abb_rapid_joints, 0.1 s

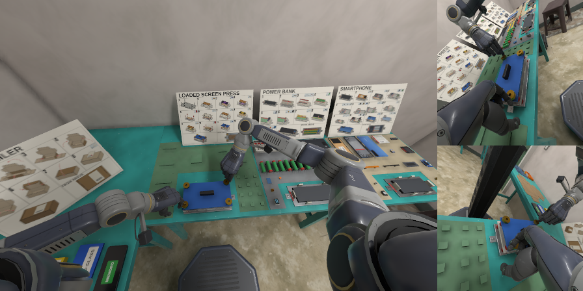R joints 31 66 -87 70 103 -91 -101, 428 -97 79, 0 1 -100, -77 64 0, 18, tips 15 21 124, 16 65 124, 7 44 74, -10 40 66, -21 39 59. L joints 83 72 -125 128 53 -39 1, 307 146 79, 0 0 -100, -57 82 0, 17, tips 15 -22 125, 16 -64 124, 6 -43 74, -10 -40 66, -21 -39 60. Torso joints 610. Base. Camera 111 -6 667, 65 -6 -76, -8 -100 0
T_ROB_R: MoveAbsJ [30.7,66.4,-87.4,70.3,103.4,-91.3,-101.4], vmax, fine, tool0;
T_ROB_R: g_MoveTo 17.7;
T_ROB_R: Set_thumb [14.7,21.4,124.5];
T_ROB_R: Set_index [15.7,64.8,124.3];
T_ROB_R: Set_middle [6.6,43.5,74.1];
T_ROB_R: Set_ring [-10.1,40.0,65.8];
T_ROB_R: Set_little [-21.1,39.4,59.2];
T_ROB_L: MoveAbsJ [82.9,72.4,-125.2,128.2,52.6,-38.8,1.2], vmax, fine, tool0;
T_ROB_L: g_MoveTo 16.9;
T_ROB_L: Set_thumb [15.3,-21.6,124.8];
T_ROB_L: Set_index [16.0,-63.7,124.1];
T_ROB_L: Set_middle [5.8,-43.4,73.9];
T_ROB_L: Set_ring [-9.8,-40.1,66.1];
T_ROB_L: Set_little [-21.1,-39.0,59.7];
Set_torso [610.5];
Set_base [0.0,0.0,0.0];

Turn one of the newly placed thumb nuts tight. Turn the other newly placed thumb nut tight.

T_ROB_R: MoveAbsJ [31.9,66.2,-88.7,73.7,103.7,-90.2,-99.4], vmax, fine, tool0;
T_ROB_R: g_MoveTo 19.9;
T_ROB_R: Set_index [15.7,69.8,125.2];
T_ROB_R: Set_middle [6.5,43.6,74.3];
T_ROB_R: Set_ring [-10.2,39.9,65.8];
T_ROB_R: Set_little [-20.9,39.5,58.9];
T_ROB_L: MoveAbsJ [79.1,70.7,-122.3,126.4,52.8,-40.8,3.0], vmax, fine, tool0;
T_ROB_L: g_MoveTo 22.1;
T_ROB_L: Set_thumb [15.3,-21.6,124.7];
T_ROB_L: Set_index [15.0,-74.7,126.1];
T_ROB_L: Set_middle [6.2,-43.7,73.3];
T_ROB_L: Set_ring [-9.9,-40.0,65.8];
T_ROB_L: Set_little [-20.7,-39.1,59.8];
Set_torso [608.8];
